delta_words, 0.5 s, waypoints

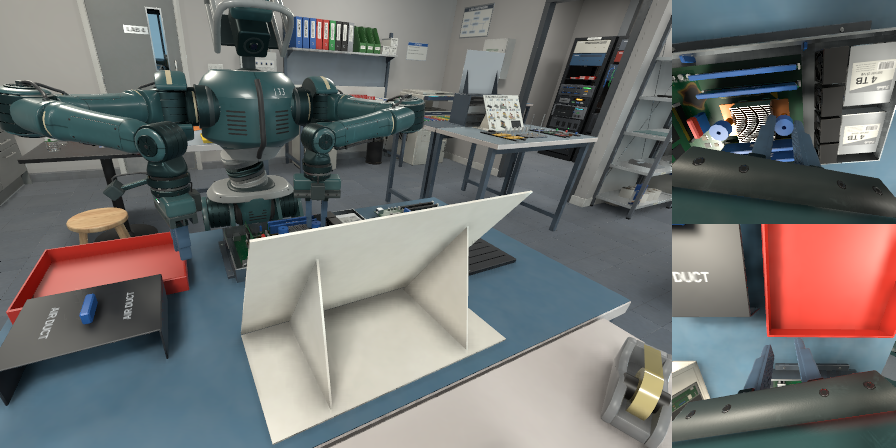R -286 337 540, 0 100 0, -63 0 78, 30. L -33 357 728, 0 100 0, 99 0 11, 24. Base. Camera 419, 2 44 90, 100 -5 0

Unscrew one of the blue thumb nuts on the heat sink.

R right 0 L right 0 ccw 64 close 5 B500501500
